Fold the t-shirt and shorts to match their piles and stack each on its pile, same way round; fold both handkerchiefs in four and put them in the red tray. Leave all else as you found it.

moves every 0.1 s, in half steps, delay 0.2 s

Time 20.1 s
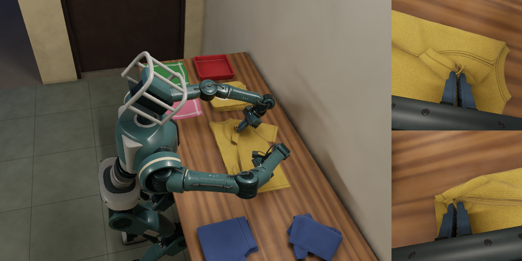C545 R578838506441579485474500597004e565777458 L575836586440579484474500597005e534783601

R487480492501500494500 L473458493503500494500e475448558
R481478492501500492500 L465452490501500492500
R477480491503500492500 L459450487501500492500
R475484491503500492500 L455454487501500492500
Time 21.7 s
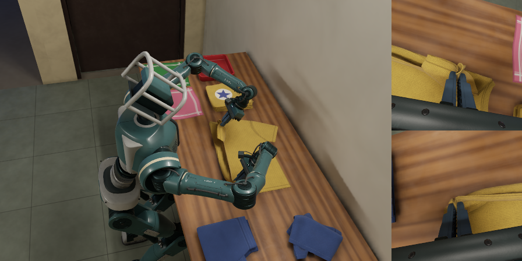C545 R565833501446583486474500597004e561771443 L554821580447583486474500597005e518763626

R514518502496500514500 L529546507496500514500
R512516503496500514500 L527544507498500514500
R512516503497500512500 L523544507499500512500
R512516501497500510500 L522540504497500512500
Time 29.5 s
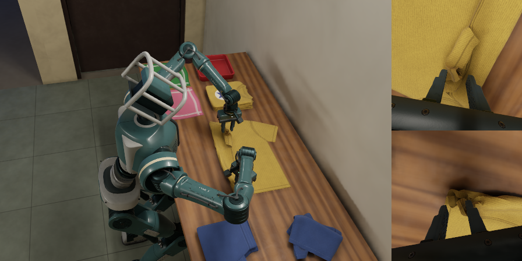C545 R570838498499600500435500576029e552769427 L562834583500600500403500474035e509750629

hold
R500500500500500500489 L500500500500500500485
L500500500
hold
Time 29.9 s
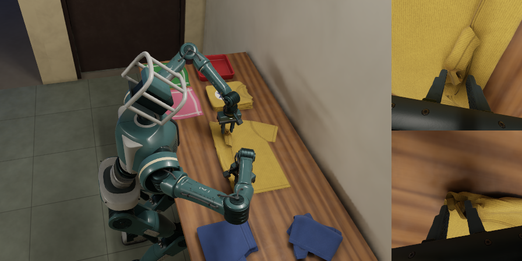C545 R569839498500600500436500576029e553769427 L562835583500600500403500474035e509751629

hold
hold
hold
R500500500500500500491 L500500500500500500490
R500500500500500500491 L500500500500500500490
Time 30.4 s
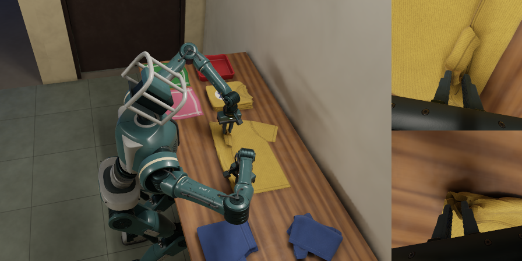C545 R569839498500600500436500576018e553769427 L562835583500600500403500474020e509751629

R500500500500500500493 L500500500500500500492
L500500500500500500495
R500500500500500500495
hold
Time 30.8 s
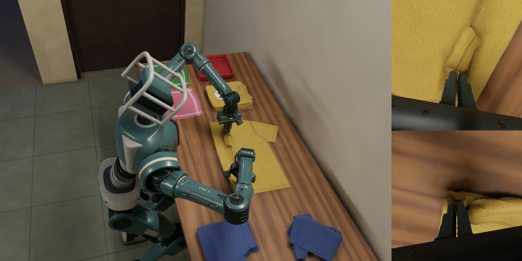C545 R569839498500600500436500576005e553769427 L562835583500600500403500474003e509751629

hold
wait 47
R502492498 L502488500500500502500
R502484496502498502500 L504474502500500504500
R505476494502496504500 L510460503499500506500
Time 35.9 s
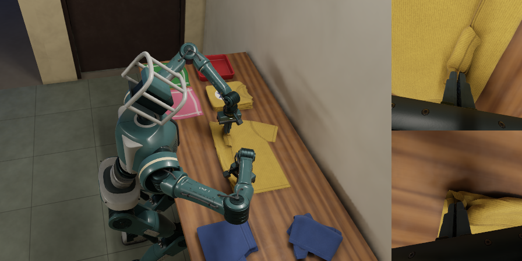C545 R569839498500600500436500576002e553769427 L562835583500600500403500474003e509751629

R507470495502494504500 L515454506497500508500
R511472493502492504500 L521460506497500508500
R511480493501492506500 L523472507497500510500
R513492493503492508500 L527490509497500512500
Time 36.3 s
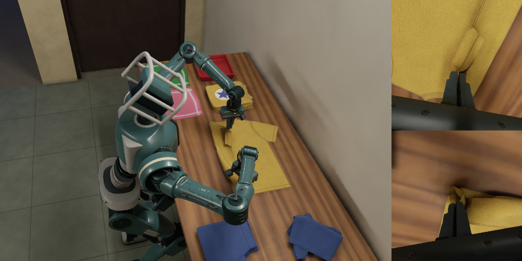C545 R571833497497600501433497574002e552768426 L564827583495600498404495474003e509749629

R517500496503490508500 L531502511496500514500
R519506496505490511500 L537514514496500516500
R521508496505490511500 L541518513496500516500
R523510496505490511500 L541524513496500516500
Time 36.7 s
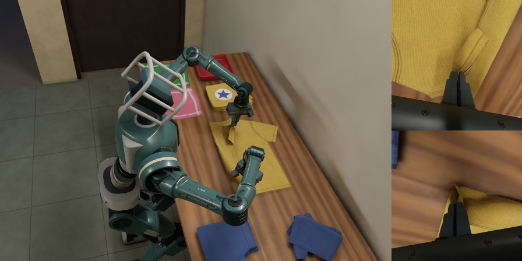C545 R574832496491600503429492570002e551768425 L570825585486599496404486474003e513752626

R522512498503490510500 L539526512496500516500
R522514500503492510500e509506511 L535530514496500516500
R520516500505492511500 L529532511496500514500
R518518500505494509500e509522509 L525532511498500514500
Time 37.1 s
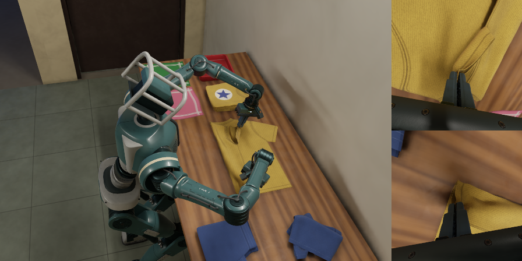C545 R578834495483598505425484564002e553771427 L579830588474596493407473475003e522760619

R514520502503494508500e509540507 L521530508499500512500
R510516501503496506500e509554507 L514524504497500508500
R506512501502498504500e506558501 L508516503497500506500
Re502536500 L504508502
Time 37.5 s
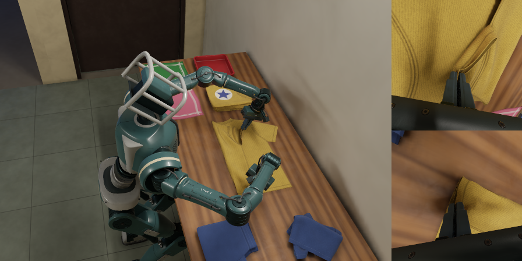C545 R582838495476597506423477560002e555775429 L584837590465593491410464476003e529770610

L500504500502500500500
L500500500
hold
R500500500502500502500
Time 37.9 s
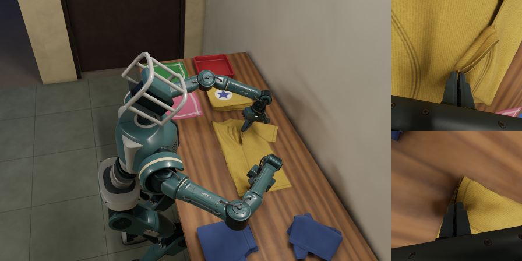C545 R583839495476597507423477560002e555783429 L584838590464593490410463476003e531773607

hold
hold
hold
L498494500
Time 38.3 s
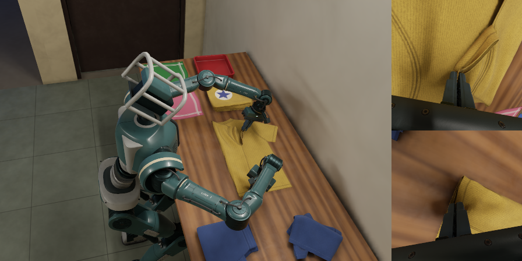C545 R583839495475596507424476560002e555783429 L584838590464593490410463476003e531773607

R498498500498500498500 L494486499500500498500
R496494498498502498500 L488472497501500494500
R494490497498504496500 L484460496501500492500
R492488497498504496500 L479448494503500492500e473444529
R492488497498504496500 L473444493503500490500e468440531
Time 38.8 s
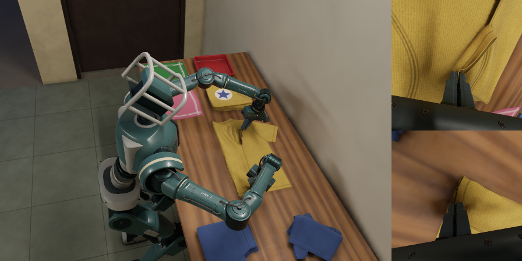C545 R582839495476597506424477560002e555783429 L583835590466593491410464476003e529770610

R490488497496506496500 L469442490503500488500e462442534
R488486497497506494500 L467440490503500488500e460446532
R487486494497506494500 L465440490503500490500e459450528
R487488494498506496500 L463442490501500488500e459452526
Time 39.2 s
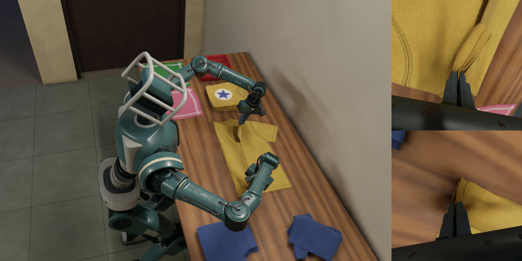C545 R581836494479598506425480564002e554781427 L578824588473596493407472475003e522758617

R486490496497504494500 L461442488501500488500
R484488496497504490500 L459440487503500488500
R483488494497504490500 L457438487504500486500
R483488494497504490500 L453436487504500486500
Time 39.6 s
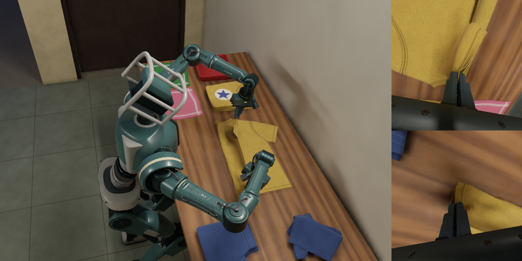C545 R578833494484599504427485567002e553779425 L570811586481598495405481475003e513747623

R482488496495504489500 L451440487504500486500
R480490496495504487500 L449448486503500488500
R481492494495504487500 L447462484503500488500
R479496494497504490500 L445474484504500486500e450474513
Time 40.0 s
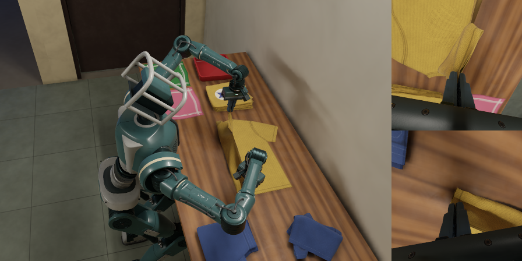C545 R574831493492600502428493569002e551778422 L560798583492600498404492474003e502739627

R479500494499502490500 L443492484504500486500e450480515
R477504493501500490500 L439506485504500486500e454488517
R477508493501500492500 L439520485504500486500e458494517
R475510491501500492500 L438526483504500486500
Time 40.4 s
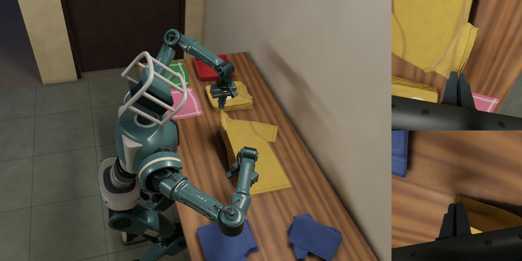C545 R569830491501600501430500571002e548777420 L548793580502600500403502474003e491734631

R477512491501500492500 L441532483503500488500
R479512494503500492500 L447532484503500488500
R483514494503500492500 L455534487503502488500
R483516494501500492500 L459534489503502488500
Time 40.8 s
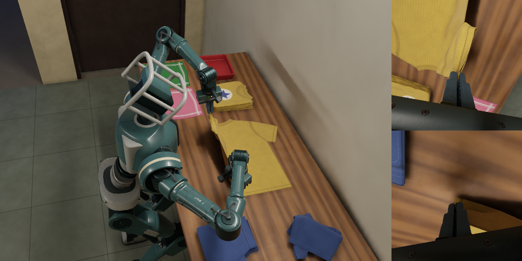C545 R564832490507600502429504571002e545778416 L535798577512599503404512474003e483733635

R484516496501500492500 L465536490503500490500e488494499
R488514497501500492500 L473534493503500492500e492492495
R490512497503500494500 L479530494503500494500e498492498
R492510497502500496500 L484526496501500494500
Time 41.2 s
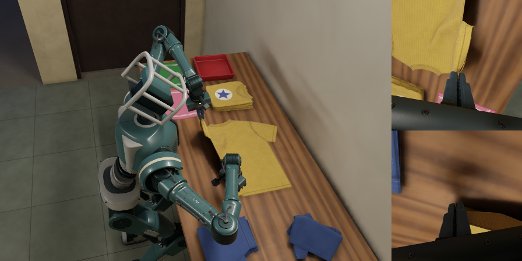C545 R560835489513599503430507571002e543780413 L527805574520598505406521475003e479733635

R496508500 L490518497
R498506500 L496510498
R498502500498500498500
hold
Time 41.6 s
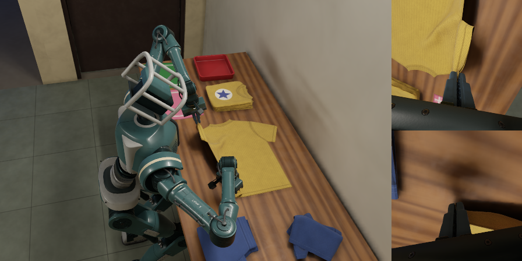C545 R559837489516599505430508571002e541781412 L523811573524597506406525475003e480732635

L500500500
hold
hold
hold
hold
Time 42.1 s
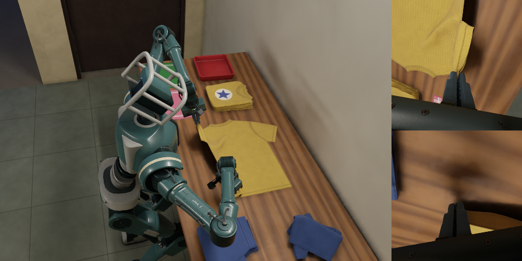C545 R559837489517598504430509571002e542781412 L523811573524597506406525475003e480732634

hold
R502498500500500502500 L504498502
R504498500 L508494505500500502500
R506496501499502506500 L517488508499500508500
R510494501499502508500 L527484509497500512500
R512492503497502510500 L535482512496500516500
R514492504497502510500 L539484514496500518500
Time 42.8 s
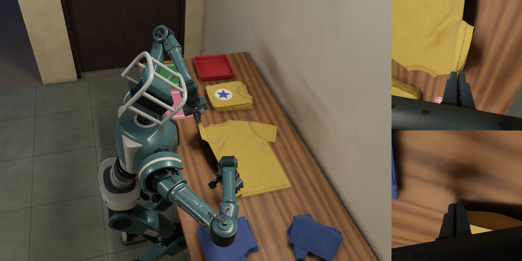C545 R559837489515599504430507571002e542780412 L525810574522597506406523475003e480733635

R514494504497504512500 L542486517496500518500
R514496502497504512500 L544490517496500518500
R514496504497502512500 L545494515496500518500e531506491
R514496504497502512500 L545500515496500518500e534508488
